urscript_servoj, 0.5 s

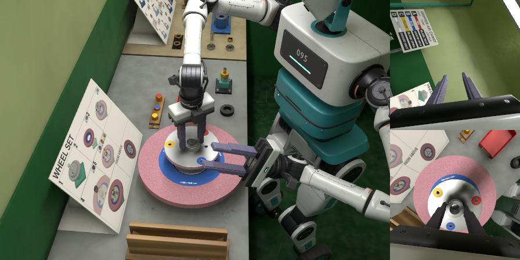R joints 112 10 -115 79 -64 75 148, 499 -30 179, 0 0 -100, -100 -4 0, 53. L joints 49 61 -76 127 -64 -58 17, 551 183 361, 88 -23 43, -45 -4 89, 45. Torso joints 374. Base. Camera 881 729 1102, -32 -62 -71, -89 46 1
servoj([1.9541, 0.1714, -2.0043, 1.3746, -1.1150, 1.3147, 2.5889]) # right
rq_move(150) # right
servoj([0.8623, 1.0631, -1.3253, 2.2086, -1.1086, -1.0132, 0.2946]) # left
rq_move(165) # left
set_torso([0.374])
set_base([0.000, 0.000, 0.0000])

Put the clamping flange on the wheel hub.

servoj([1.9451, 0.1732, -2.0091, 1.3834, -1.1259, 1.3017, 2.5965]) # right
rq_move(170) # right
servoj([0.8600, 1.0655, -1.3260, 2.2131, -1.1122, -1.0164, 0.2944]) # left
set_base([0.000, 0.000, -0.0001])
